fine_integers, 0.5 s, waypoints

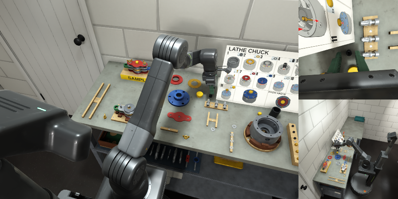R 670 -272 58, 0 -21 -98, -100 2 0, 33. Base. Camera -203 -214 921, 63 23 -75, 28 -96 -7
67000,-27177,5789,20926,-21249,2227,3285,0,0,0

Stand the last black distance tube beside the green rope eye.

66913,-26860,1817,20927,-21249,2218,3285,-19,-8,0
